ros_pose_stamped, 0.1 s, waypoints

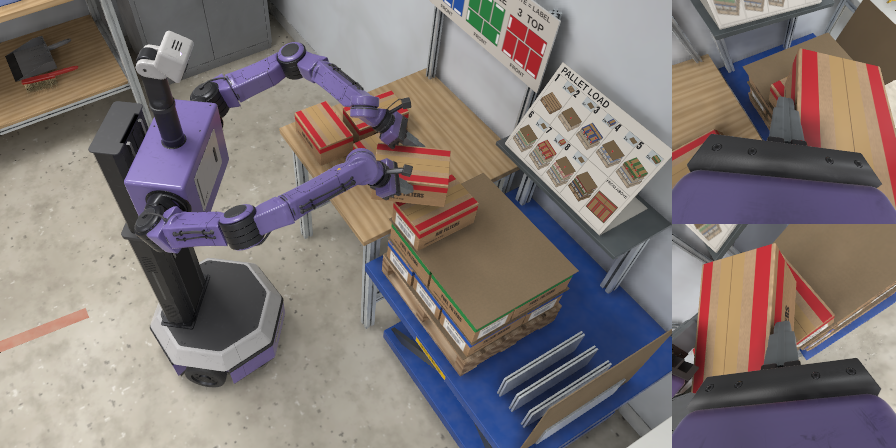R 704 -10 387, 58 35 -74, 21 -94 -28, 0. L 726 148 388, 79 -6 -61, -5 -100 4, 0. Base. Camera 700 -1126 1705, -10 59 -80, 99 15 -2
right_pose: {position: {x: 0.7041, y: -0.0103, z: 0.3867}, orientation: {x: -0.931, y: -0.055, z: -0.319, w: 0.169}}
right_gripper: {position: 0.0000}
left_pose: {position: {x: 0.7257, y: 0.1477, z: 0.3877}, orientation: {x: 0.898, y: -0.013, z: 0.439, w: 0.027}}
left_gripper: {position: 0.0000}
base: {forward: 0.0000, left: 0.0000, turn_left: 0.000}

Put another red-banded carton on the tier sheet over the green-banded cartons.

right_pose: {position: {x: 0.7010, y: -0.0029, z: 0.3883}, orientation: {x: -0.928, y: -0.062, z: -0.320, w: 0.180}}
left_pose: {position: {x: 0.7241, y: 0.1390, z: 0.3893}, orientation: {x: 0.898, y: -0.014, z: 0.439, w: 0.032}}
left_gripper: {position: 0.0005}
base: {forward: -0.0001, left: 0.0000, turn_left: -0.029}
